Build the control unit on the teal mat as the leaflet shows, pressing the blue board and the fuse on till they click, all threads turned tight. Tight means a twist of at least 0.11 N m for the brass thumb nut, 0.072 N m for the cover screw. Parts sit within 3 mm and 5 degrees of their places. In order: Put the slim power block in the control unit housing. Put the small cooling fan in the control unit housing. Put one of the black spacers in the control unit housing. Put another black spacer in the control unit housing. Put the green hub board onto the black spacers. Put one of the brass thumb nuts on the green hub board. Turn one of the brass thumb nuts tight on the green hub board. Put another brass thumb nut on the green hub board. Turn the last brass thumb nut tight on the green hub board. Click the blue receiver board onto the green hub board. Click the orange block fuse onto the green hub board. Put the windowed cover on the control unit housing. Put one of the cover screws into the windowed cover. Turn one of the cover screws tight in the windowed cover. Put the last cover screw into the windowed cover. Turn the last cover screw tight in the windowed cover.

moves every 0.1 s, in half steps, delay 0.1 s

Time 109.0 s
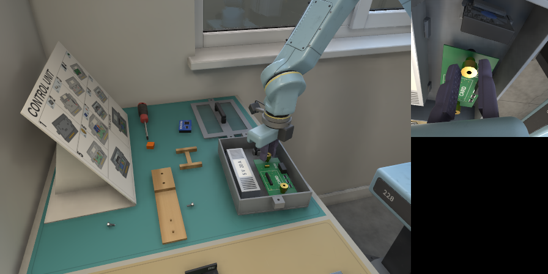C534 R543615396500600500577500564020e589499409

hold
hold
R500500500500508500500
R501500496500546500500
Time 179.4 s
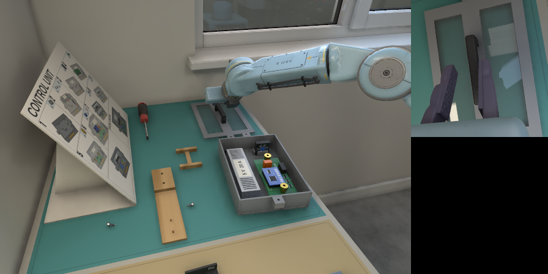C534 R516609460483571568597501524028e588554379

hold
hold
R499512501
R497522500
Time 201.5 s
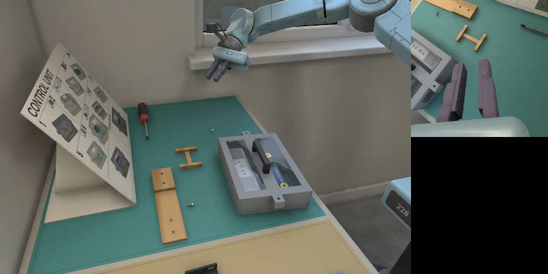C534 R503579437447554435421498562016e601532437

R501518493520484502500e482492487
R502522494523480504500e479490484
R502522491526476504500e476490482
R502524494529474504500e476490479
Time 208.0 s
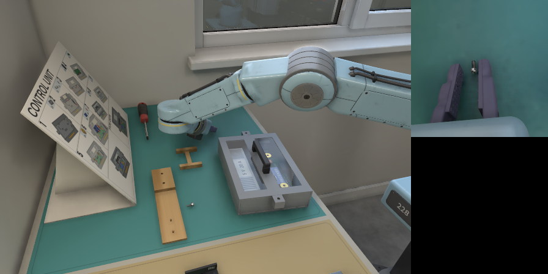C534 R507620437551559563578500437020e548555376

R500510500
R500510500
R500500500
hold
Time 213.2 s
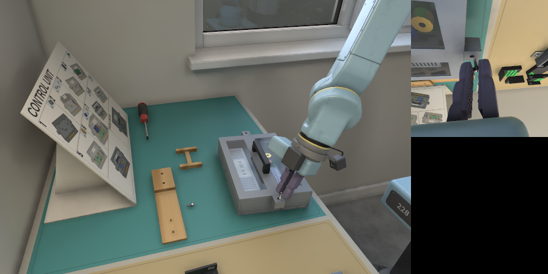C534 R540607353465592480549500413007e593489378

R499500501497500500500
R499500504493500499500
R499500507493500499500
R498498506493500499500
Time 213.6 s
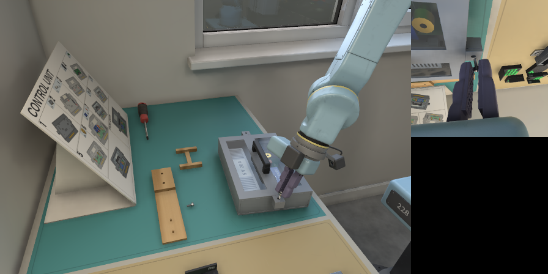C534 R540607353466591477549497413007e593490381

R499500501
R500504500
R501508499
R500508500
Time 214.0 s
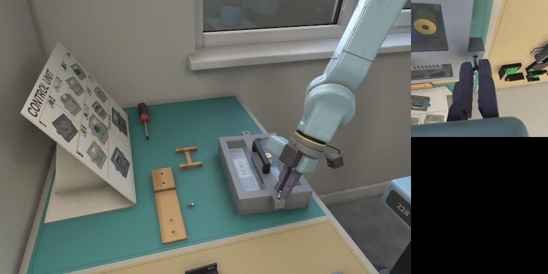C534 R540607354466591475549495413007e594491385

R500508500
R500508500
R500510500
R500508500
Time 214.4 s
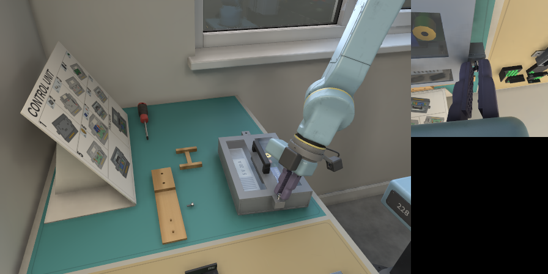C534 R540609354466591475549495413007e592492385

R500504500
R500500500
hold
hold
hold
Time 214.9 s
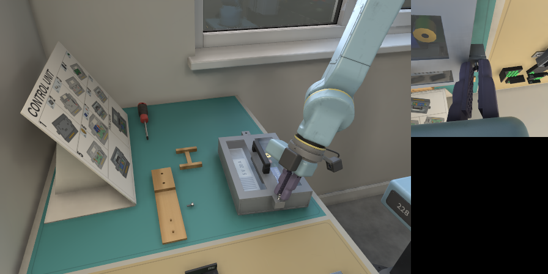C534 R540610354466591475549495413007e592492385

hold
hold
R500500500500500500510
R500500500500500500508
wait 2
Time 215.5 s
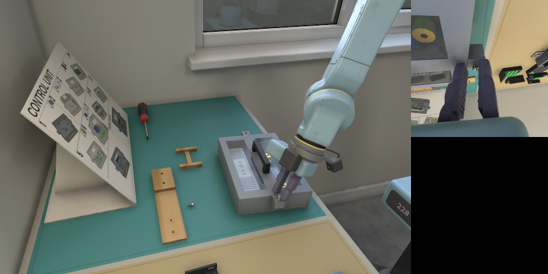C534 R540609354466591475549495413018e592492385

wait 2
R500500500
R501500496
R501500496503500497500
R500500500500500500500
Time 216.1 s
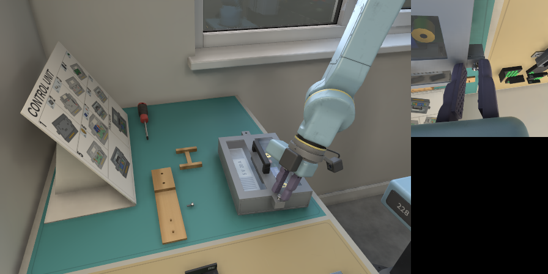C534 R540610353466591475549495413016e592492385

R500500500
hold
hold
hold
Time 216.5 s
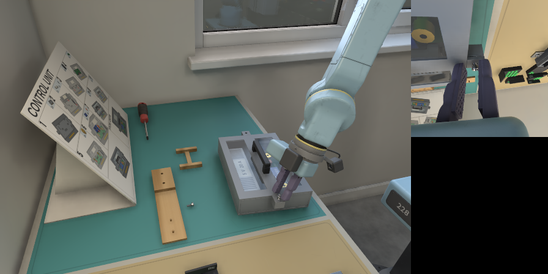C534 R540609353466591475549495413016e592492385

hold
R500500500501500499500
R501498499
hold
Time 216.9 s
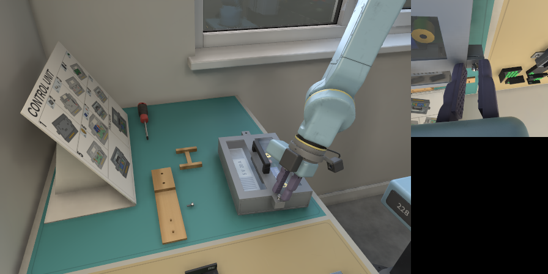C534 R540609353467591476549495413016e592492384

R500494500
R500490500
R500490500
hold
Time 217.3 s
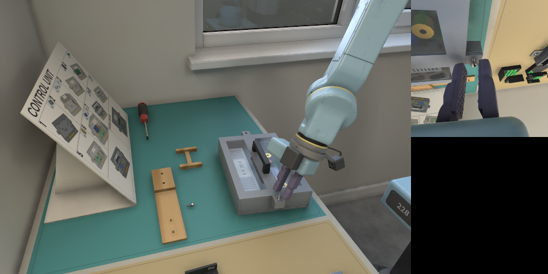C534 R540608353467591476549495413016e593491384

hold
hold
R500502500501500499500
R500504500504500493500
R499504499508500488500
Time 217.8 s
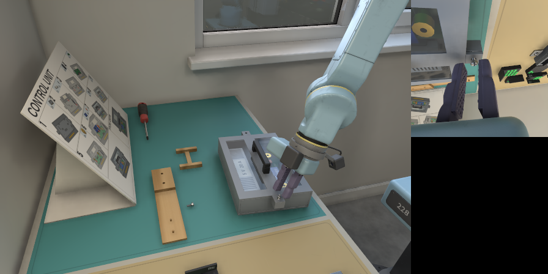C534 R540608353468592476549495413016e593491383

R500504497509500487500
R500502497509500490500
R500502500509500490500
R500502500509500487500
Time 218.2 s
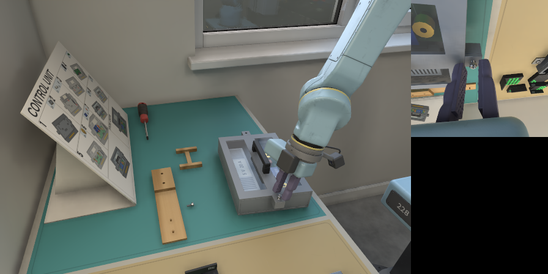C534 R540608353476595482549496413016e591489374

R500504500509502487500
R500504500508500488500
R499502499508500488500
R499502499511500488500
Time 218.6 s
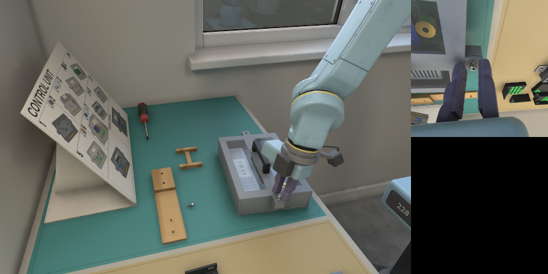C534 R540609353485598488548497412016e589489366

R500504497511500488500
R501504499508500488500
R500502500508500488500
R500502500509500490500
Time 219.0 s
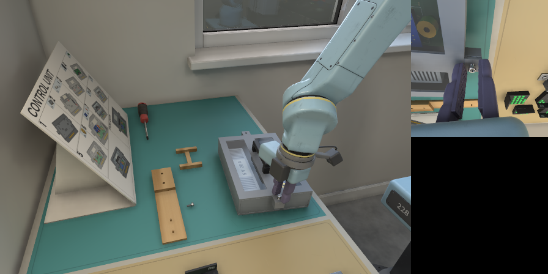C534 R540610353494600495547498412016e587490359

R499504499508500491500
R500506500507500493500
R500508500
R500508500
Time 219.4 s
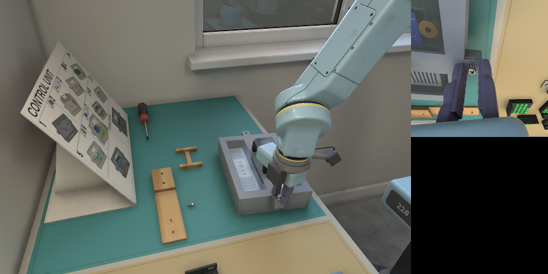C534 R540610352500600500547500412016e585492354

R500500500
hold
hold
hold
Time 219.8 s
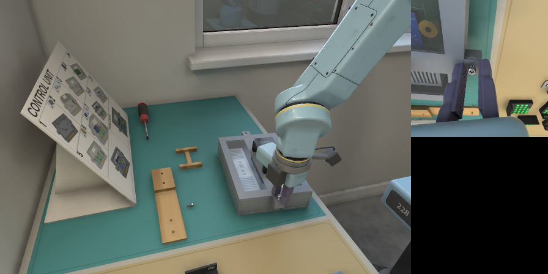C534 R540610352500600501547500412016e585492354

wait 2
R497498503499500499497
R495496506
R496498504500500500486
hold
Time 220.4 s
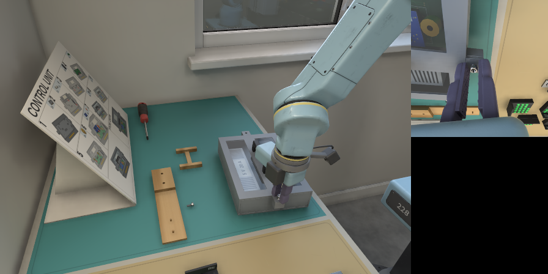C534 R539610353501600500547500412013e585492355

hold
hold
hold
R500500497500508500500
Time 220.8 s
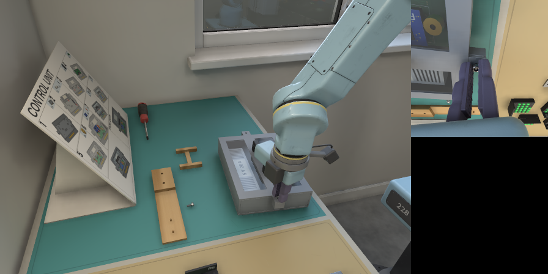C534 R539610353500600500547500412008e585492355

R499500499500548500500
R497502497500590500500
R497502497500608500500
R496502499500612500500
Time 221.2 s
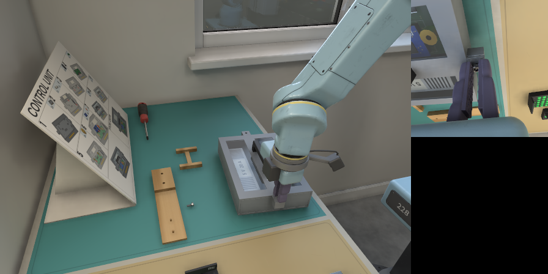C534 R539610353500600500515500401007e585492351

R497502500501612499500
R497502500501610499500
R497502503500612500500
R497502503500612500500
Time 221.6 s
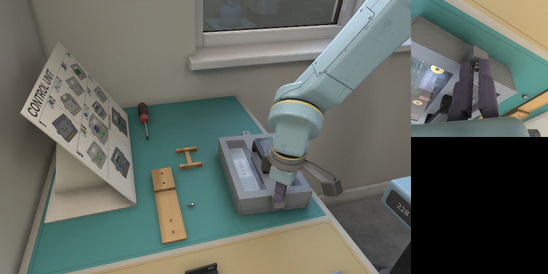C534 R538610353500600500444500417007e584493342

R499502504500612500500
R500502503500612500500
R502502504500612500500
R502502504500612500500
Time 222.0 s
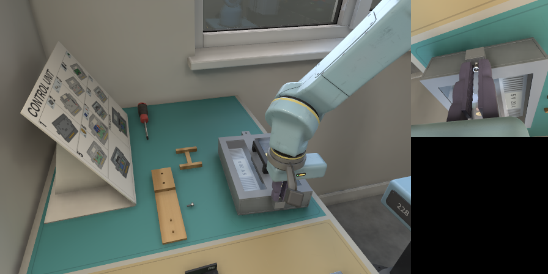C534 R538610354499600500401499486007e584496332

R503502505501612499500
R504502504501612499500
R504502504500614500500
R506502502500614500500
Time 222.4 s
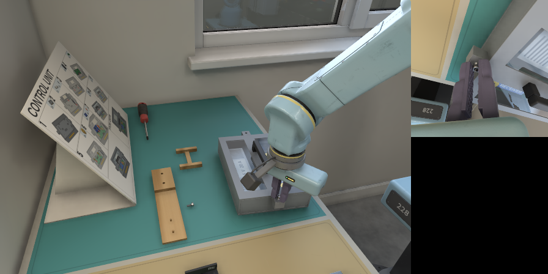C534 R538610355500600500431500572007e584500321

R506502502500610500500
R507502501501602499500
R506502500501564499500
R503502500
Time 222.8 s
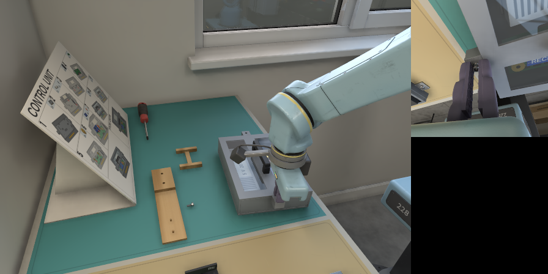C534 R538610355500600500507500600007e583507310

R503502500500504500500
hold
hold
R503502503500498497510
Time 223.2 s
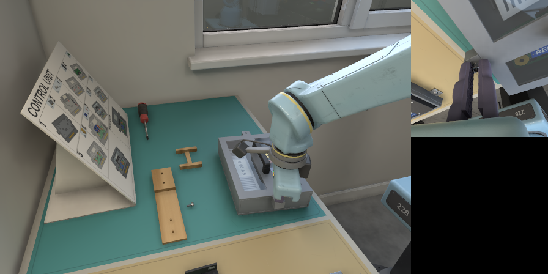C534 R539610355499600500518500598007e583509308

R503502505500490497508
R500502506500454500500
R495500503499414501500
R493500499500392500500
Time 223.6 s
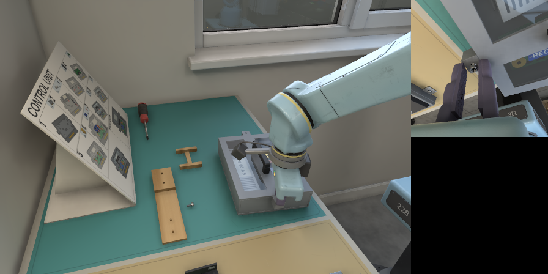C534 R539610356500600500511500599016e583507310

R493500496500390500500
R494500495500390500500
R496500496499392499500
R497500495499392499500
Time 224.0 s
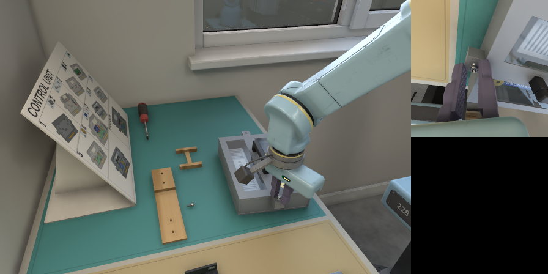C534 R537610355500600500430499571016e583500322

R497500495500392500500
R498500493500392500500
R500500492500392500500
R501500493500392500500
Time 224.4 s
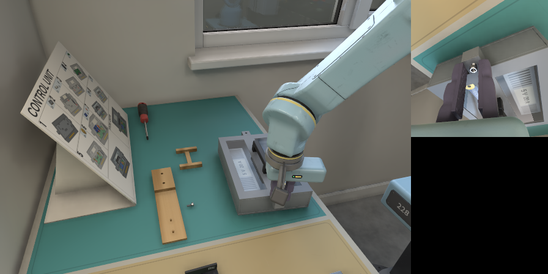C534 R537610354500600500400500497016e583496332

R504498493499390499500
R505500494499390499500
R507500495499392501500
R507500498499392501500
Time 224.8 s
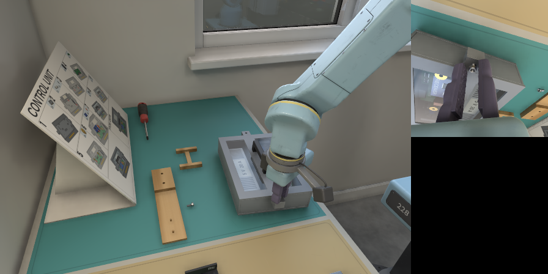C534 R537610353500600500427500432016e584494341

R507500498500394500500
R506500500500390500500
R507498501500392500500
R507498504500392500500
